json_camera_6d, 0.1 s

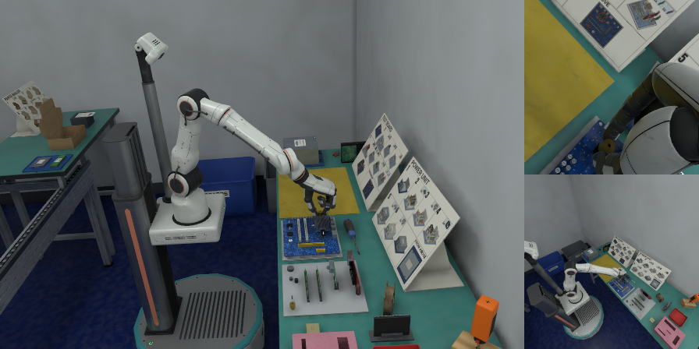R 230 147 1839, 9 89 45, 96 -19 19, 6, tips 23 46 177, 22 84 178, 9 63 99, -14 58 88, -31 58 80. Base. Camera 1048, -9 -88 -46
{"arm": {"position": [0.230, 0.147, 1.839], "rotation": [-0.259, -0.420, 0.870, 0.962, -0.193, 0.193], "gripper": 0.006, "thumb": [0.023, 0.046, 0.177], "index": [0.022, 0.084, 0.178], "middle": [0.009, 0.063, 0.099], "ring": [-0.014, 0.058, 0.088], "little": [-0.031, 0.058, 0.080]}, "base": [0.000, 0.000, 0.000]}

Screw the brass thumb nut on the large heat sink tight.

{"arm": {"position": [0.230, 0.147, 1.839], "rotation": [-0.259, -0.420, 0.870, 0.962, -0.193, 0.193], "gripper": 0.007, "thumb": [0.014, 0.046, 0.177], "index": [0.030, 0.084, 0.178], "middle": [0.009, 0.063, 0.098], "ring": [-0.014, 0.058, 0.088], "little": [-0.031, 0.058, 0.080]}, "base": [0.000, 0.000, 0.000]}
